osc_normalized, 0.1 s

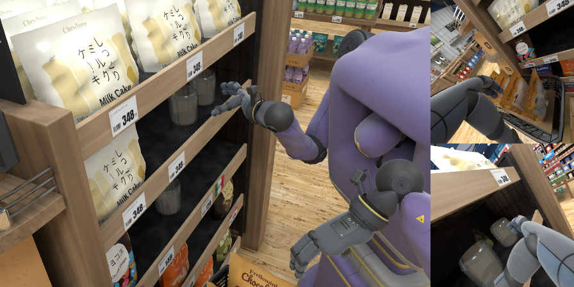R 500 -310 341, 83 -50 -25, -51 -86 2, 83, tips 17 -31 90, 26 113 92, 7 113 92. L 466 190 255, 0 0 -100, -100 0 0, 83, tips 17 11 104, 26 -92 107, 7 -92 107. Camera 799 542 808, -27 -78 -56, -95 32 1

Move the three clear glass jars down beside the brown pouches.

[0.005, -0.003, 0.000, 0.000, 0.000, 0.000, -1.00, 0.003, 0.018, 0.014, 0.000, -0.026, 0.023, 0.000, -0.026, 0.019, 0.000, 0.000, 0.000, 0.000, 0.000, 0.000, -1.00, 0.000, 0.000, 0.000, 0.000, 0.000, 0.000, 0.000, 0.000, 0.000]
